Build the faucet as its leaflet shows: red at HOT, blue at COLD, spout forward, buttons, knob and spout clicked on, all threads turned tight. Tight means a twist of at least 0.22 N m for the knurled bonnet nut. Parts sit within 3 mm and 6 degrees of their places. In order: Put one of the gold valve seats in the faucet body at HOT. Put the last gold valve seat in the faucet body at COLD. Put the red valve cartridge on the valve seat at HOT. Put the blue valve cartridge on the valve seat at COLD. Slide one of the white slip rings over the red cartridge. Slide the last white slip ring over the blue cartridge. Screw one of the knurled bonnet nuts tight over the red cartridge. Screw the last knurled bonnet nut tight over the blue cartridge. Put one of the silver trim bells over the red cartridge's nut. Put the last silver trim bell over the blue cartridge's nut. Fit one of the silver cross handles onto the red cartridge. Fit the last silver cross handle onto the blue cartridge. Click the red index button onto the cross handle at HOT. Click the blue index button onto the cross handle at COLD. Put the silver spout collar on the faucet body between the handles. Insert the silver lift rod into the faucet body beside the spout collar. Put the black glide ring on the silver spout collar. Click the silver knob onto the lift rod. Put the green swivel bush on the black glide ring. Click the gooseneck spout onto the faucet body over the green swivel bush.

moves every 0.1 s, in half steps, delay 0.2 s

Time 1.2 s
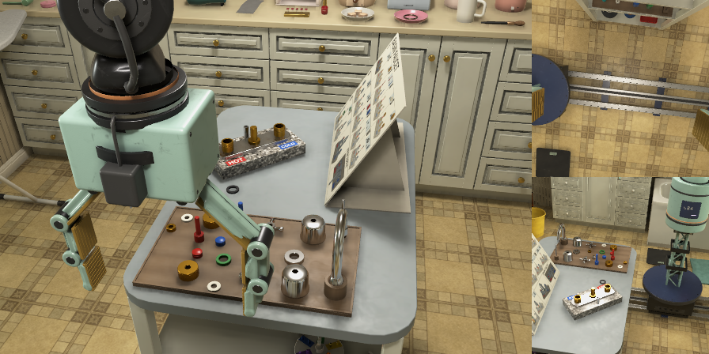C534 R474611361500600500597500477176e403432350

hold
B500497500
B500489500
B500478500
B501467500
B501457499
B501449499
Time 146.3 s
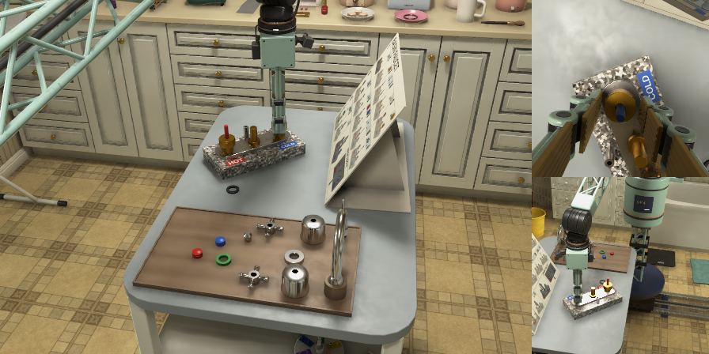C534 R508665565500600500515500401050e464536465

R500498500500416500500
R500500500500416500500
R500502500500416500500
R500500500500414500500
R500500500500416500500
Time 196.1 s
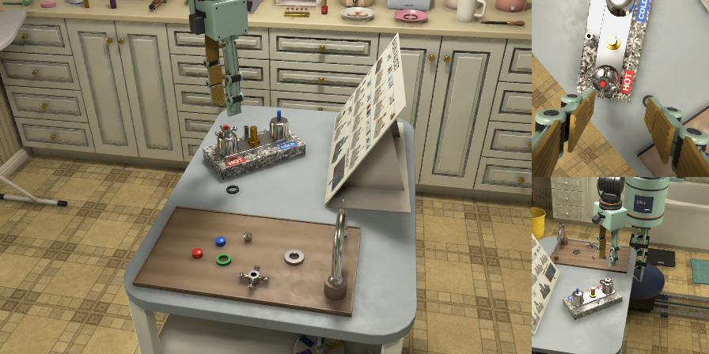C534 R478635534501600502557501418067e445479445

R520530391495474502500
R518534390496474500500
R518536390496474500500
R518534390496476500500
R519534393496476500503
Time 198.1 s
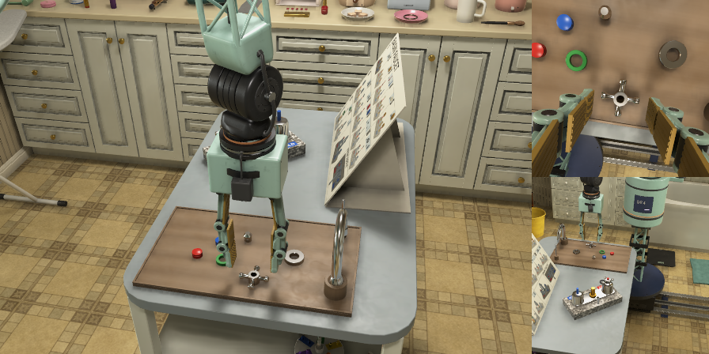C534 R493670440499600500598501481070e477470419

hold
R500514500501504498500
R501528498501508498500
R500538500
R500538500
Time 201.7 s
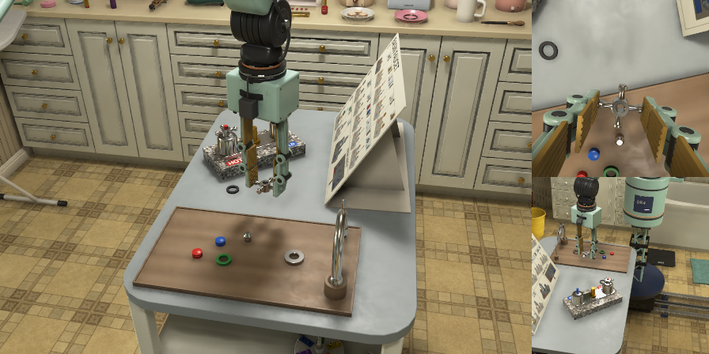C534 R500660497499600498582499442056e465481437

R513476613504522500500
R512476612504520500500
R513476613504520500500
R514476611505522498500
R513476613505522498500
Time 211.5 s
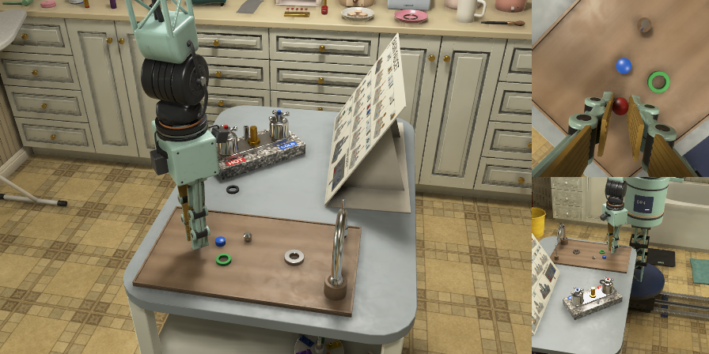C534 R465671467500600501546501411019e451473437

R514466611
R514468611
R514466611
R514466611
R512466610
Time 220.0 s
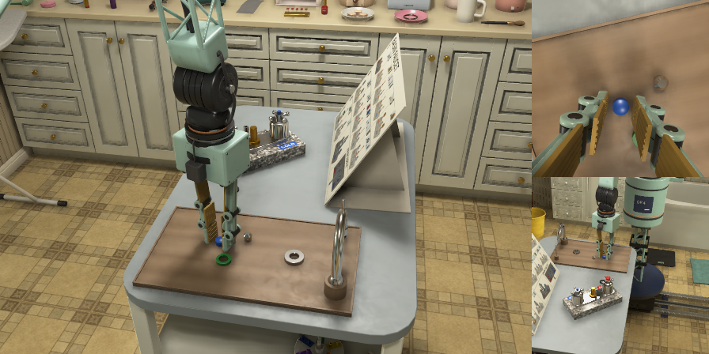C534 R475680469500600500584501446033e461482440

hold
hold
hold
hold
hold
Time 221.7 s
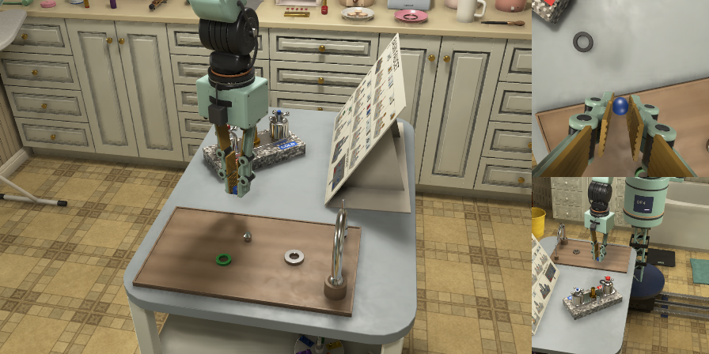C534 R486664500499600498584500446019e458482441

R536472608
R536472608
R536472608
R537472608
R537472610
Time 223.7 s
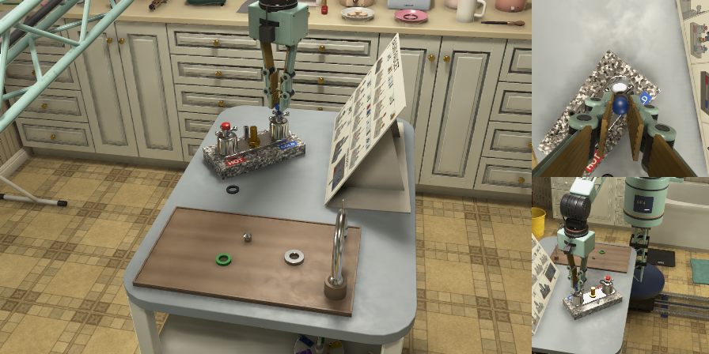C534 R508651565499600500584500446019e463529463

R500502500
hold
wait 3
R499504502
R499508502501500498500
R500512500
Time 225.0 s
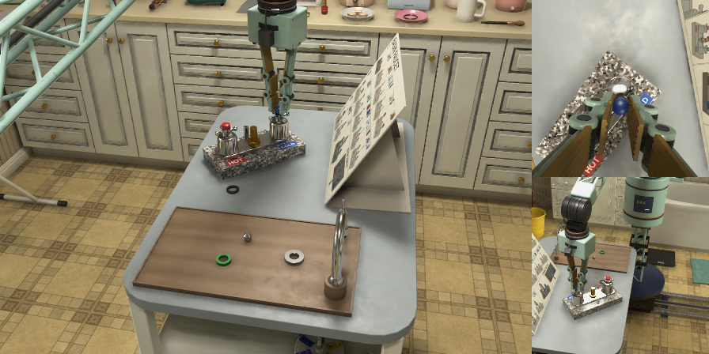C534 R508655565500600500584500446019e463530464

hold
R501512503
hold
hold
R499504502
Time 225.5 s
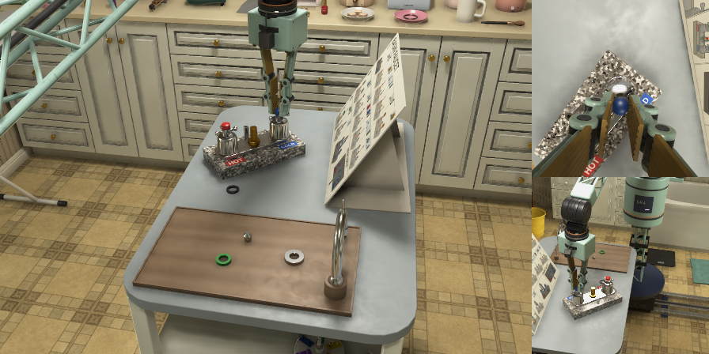C534 R508655565500600500584500446019e463530464

R499498502
R499496502
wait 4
R501498503
R501502503500500500511
hold
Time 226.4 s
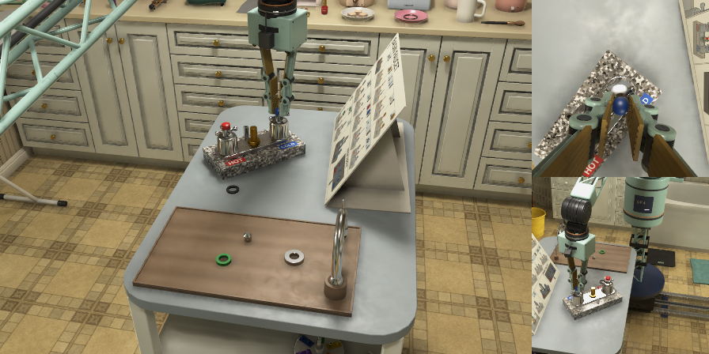C534 R508655565500600500584500446019e463530464

R499502502
hold
hold
hold
hold
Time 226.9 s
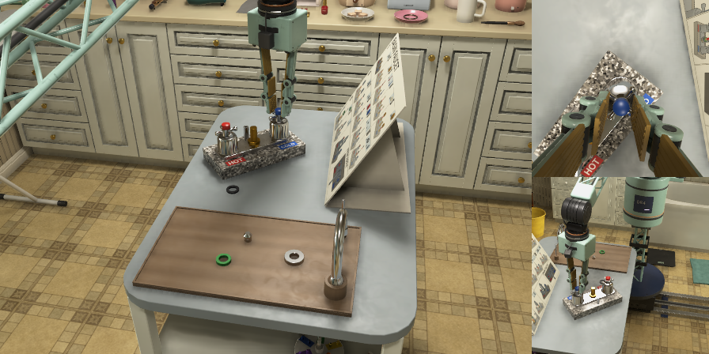C534 R508655565500600500584500446030e463530464

hold
hold
R501498498
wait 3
R500476500
R501450494500500500503
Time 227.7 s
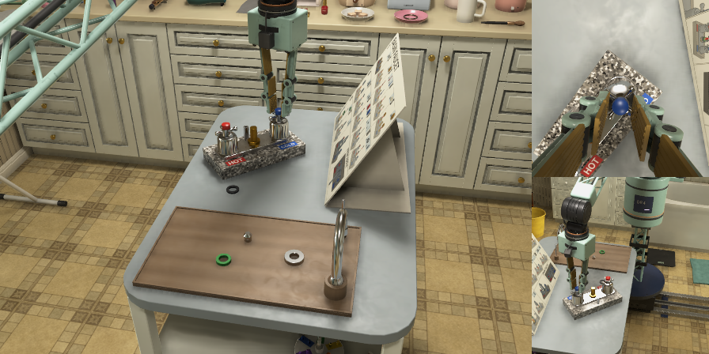C534 R508655565500600500584500446030e463530464

R502432466
R504442432500500500505
R505468404
R505496391497500501503
R504520386
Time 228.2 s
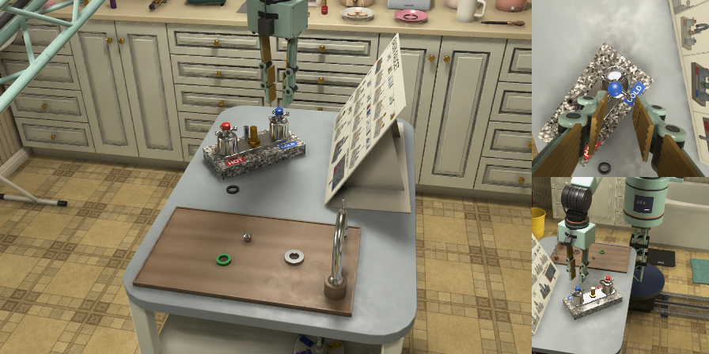C534 R509643556501600501584500446035e463508455

R506526387497500503503
R507524385
R506526387497500501503
R504528386496500500500
R504528386495500502503
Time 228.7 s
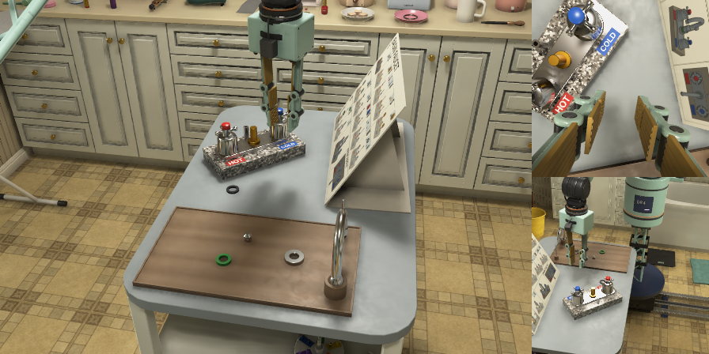C534 R510648527500600502584501446044e466489442

R506528387
R506528387495500502504
R506526387
R506528387
R506528387
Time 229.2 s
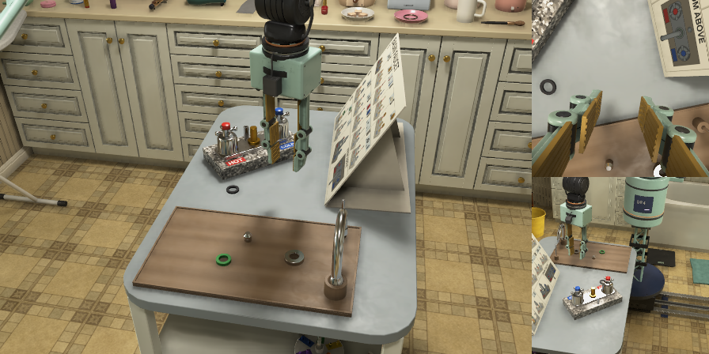C534 R511655498500600502584501446051e471479432

R506528387
R506528387
R506528391
R504534406
R503540429
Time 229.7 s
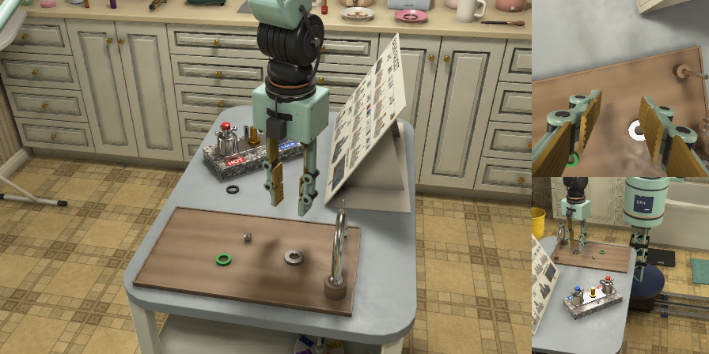C534 R512663468500600502584501446051e479474422

R502542461
R500534485
R499520497
R500508500
hold
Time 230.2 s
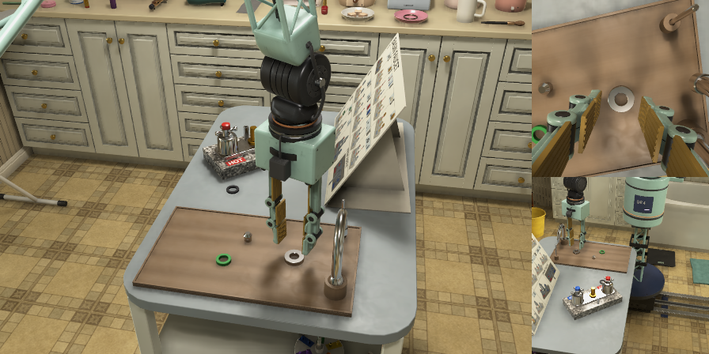C534 R513672455499600501584501446051e484478421

hold
R502518501
R502536501
R502540501501500498500
R500530500
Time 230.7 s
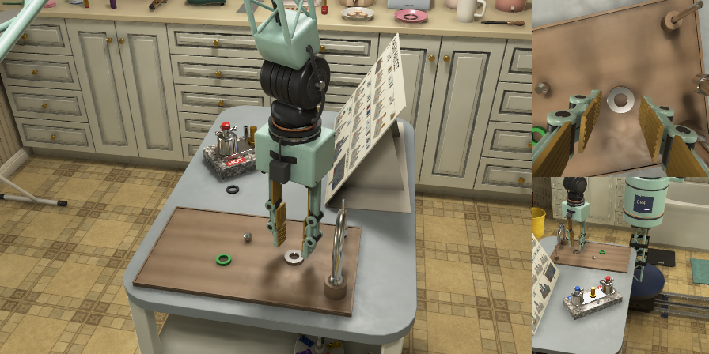C534 R513674455500600500584500446051e486481423

hold
R502506501
hold
hold
R500500500500500500460
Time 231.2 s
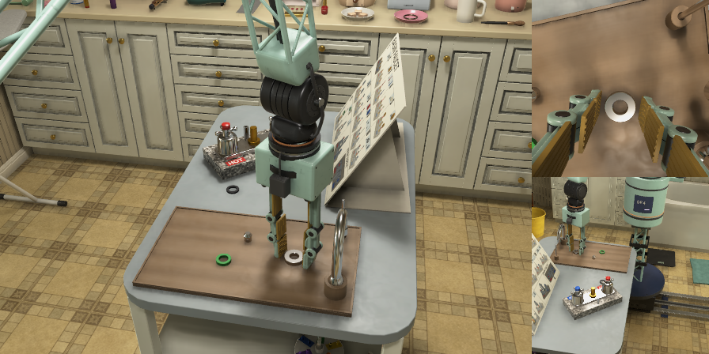C534 R513680455500600500584500446051e487484425

R498498499500500500460
R500500500500500500460
R500500500
R500500500500500500460
hold
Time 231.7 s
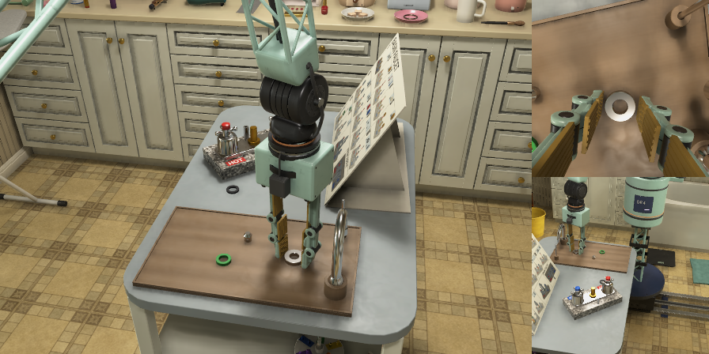C534 R513680455500600500584500446037e487484424

hold
hold
R499478502
R497454512
R492438538499496502500
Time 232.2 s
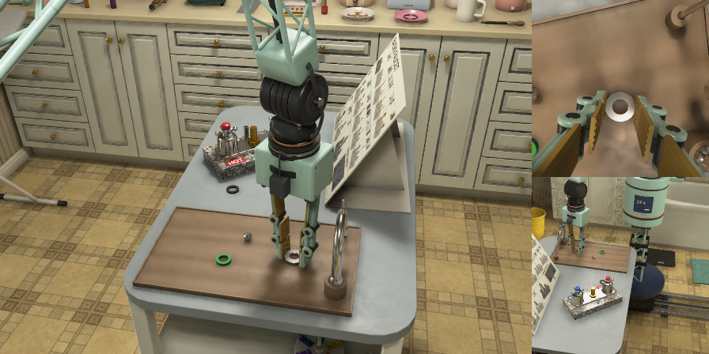C534 R513679456501600501584500446036e486483424

R486442566497494501500
R482456590497492501500
R477468601500490500500
R475478605502490501500
R477480608503490499500
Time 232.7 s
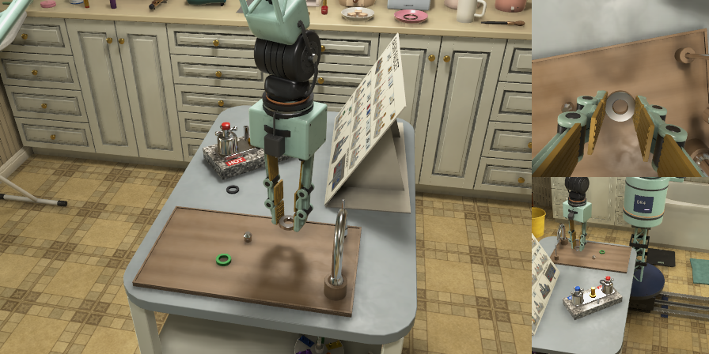C534 R509665473500600499587499451036e476477427

R477478606504490500500
R477478606504490500500
R477478606504492502500
R477478606504492502500
R477478608504490500500
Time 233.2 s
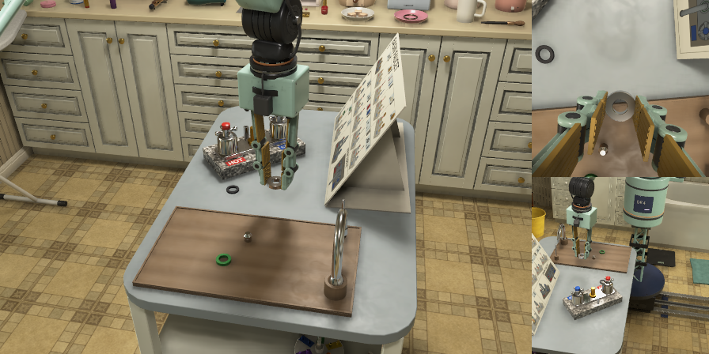C534 R504659500500600498591499458036e467483437

R477480606504490500500
R475480605504490500500
R477478606504492500500
R477478606504492500500
R477480606504490500500
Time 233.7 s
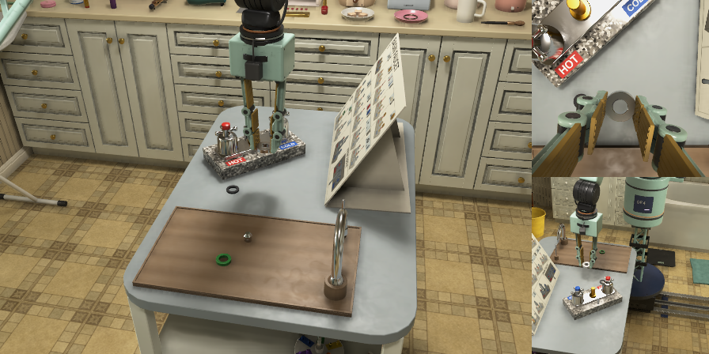C534 R498654527500600499594500466036e460492448

R476484603504490500500
R477490601504492500500
R483514582504494500500
R489534561504494500500
R494542533
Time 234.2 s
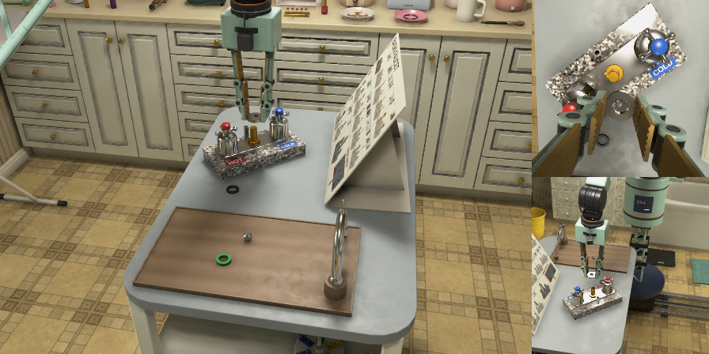C534 R492650553500600498596500474036e455508459

R497534512
R500520500
hold
R501498498500500500500
hold
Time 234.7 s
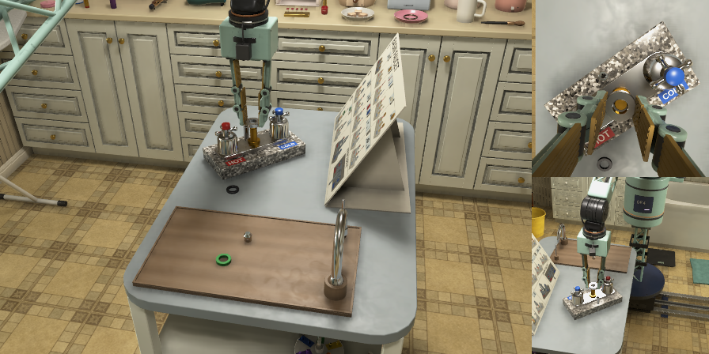C534 R492657557500600501597500475036e455514461

R500502500
hold
hold
R500502500
R501504498
R501508498
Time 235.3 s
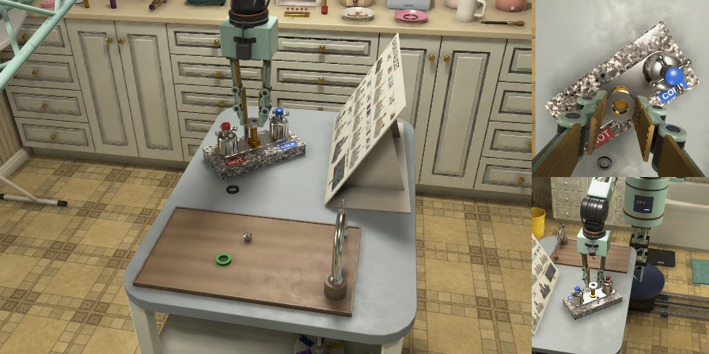C534 R492657557500600500597500475036e455514461

R501510498
R500512500
R500512500
R500512500
R500512500
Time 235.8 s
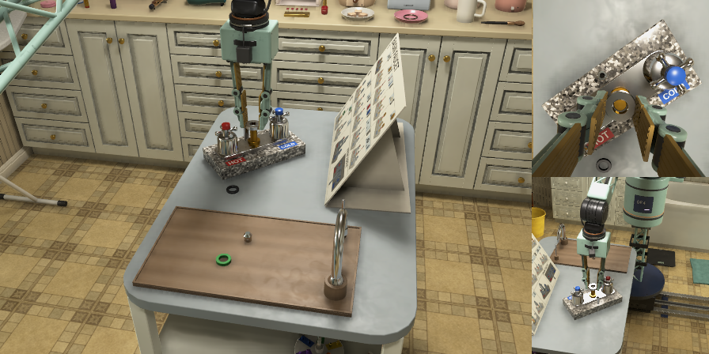C534 R492660557500600500597500475036e455516462

R500512500
R500512500
R500512500
R500512500
R500512500501500498500
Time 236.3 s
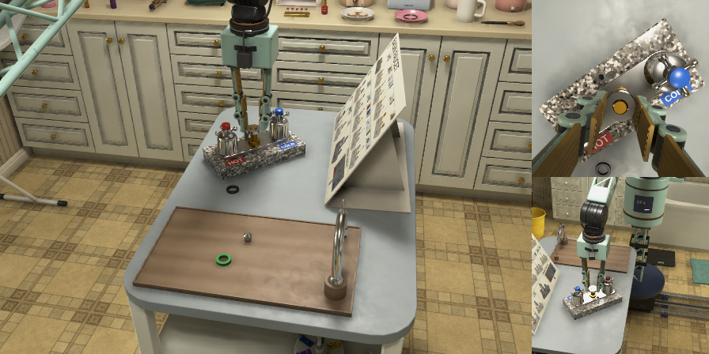C534 R492663557500600500597500475036e455518463

R500512500
R500512500
R500512500
R500512500
R500510500
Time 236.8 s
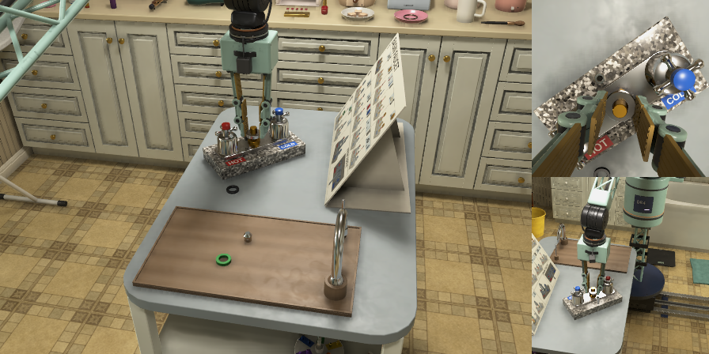C534 R492666557500600500597500475036e455519463

R500510500
hold
hold
hold
R500500500500500500513
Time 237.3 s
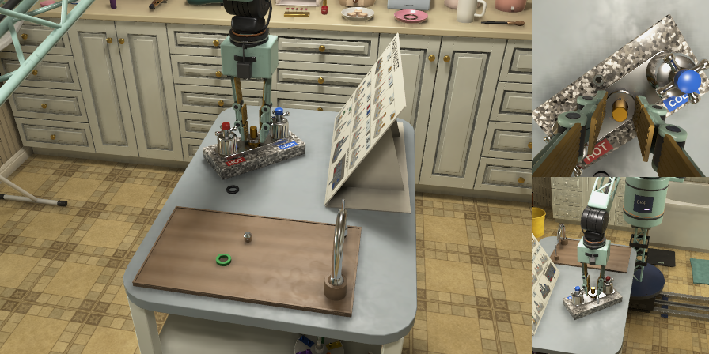C534 R492669557500600500597500475036e455520464

hold
hold
hold
hold
hold
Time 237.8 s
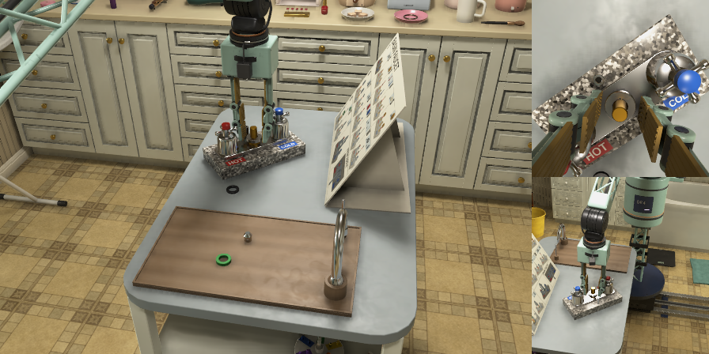C534 R492669557500600500597500475049e455520464

R500474500
R500446500
R501412498
R502398495499500502497
R510392483
R521396463497500501494
R536420437
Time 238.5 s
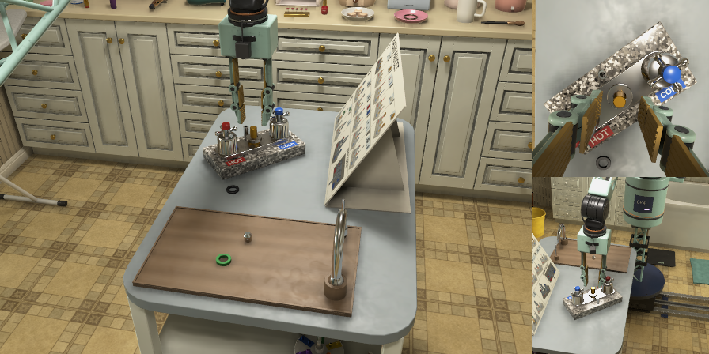C534 R492650556500600501597500475046e454506458

R550448417497500501495
R556476402
R558496399497500503496
R558508399
R560514398496500500496
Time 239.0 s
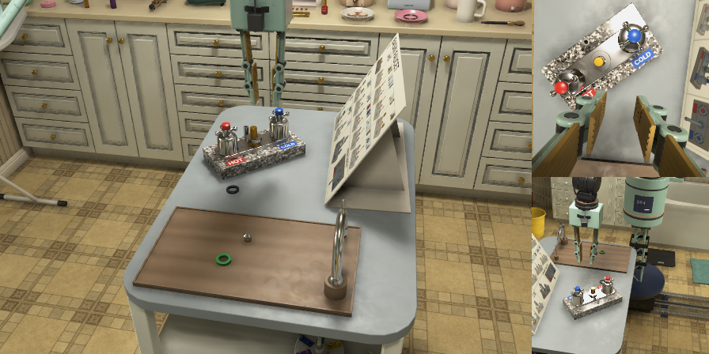C534 R503635537501600502597500475035e460487444

R558516399
R556516398497500501495
R559514397
R559516397496502500497
R557516401
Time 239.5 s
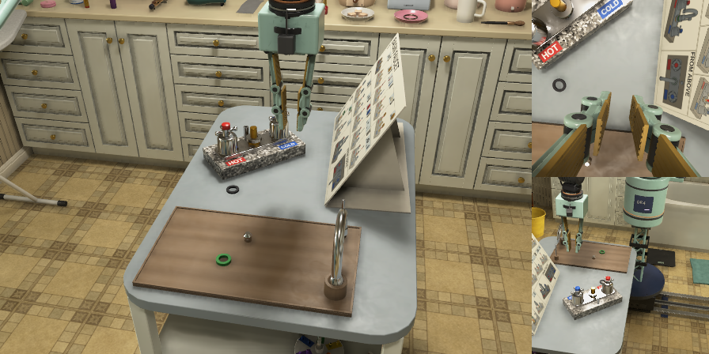C534 R517639511500600502597501475025e471478431

R555516400
R558514399
R556516402498500499500
R548524416
R535534435
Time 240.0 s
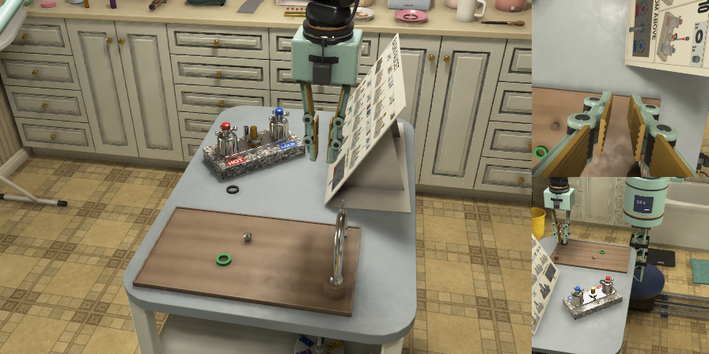C534 R532643484499600501597501475022e482473419

R521538463
R509534484
R503520499
hold
hold
